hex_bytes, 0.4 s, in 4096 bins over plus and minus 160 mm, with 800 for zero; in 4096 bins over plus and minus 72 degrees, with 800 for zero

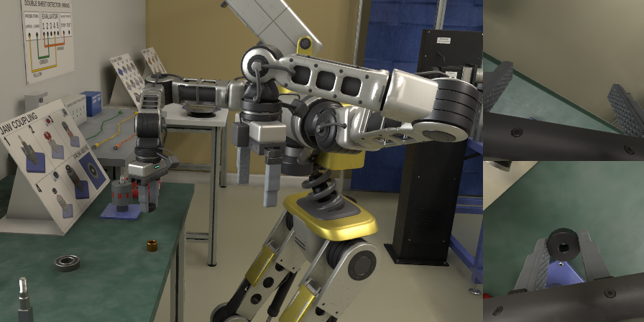R -216 473 1203, 0 100 0, -40 0 -92, 34. L 38 278 811, 0 100 0, 36 0 -93, 110. Base. Camera 1322, 1 28 96, 100 -5 0

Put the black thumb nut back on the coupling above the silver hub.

7D77E65AD800800800FFF800800800800800800000800800800
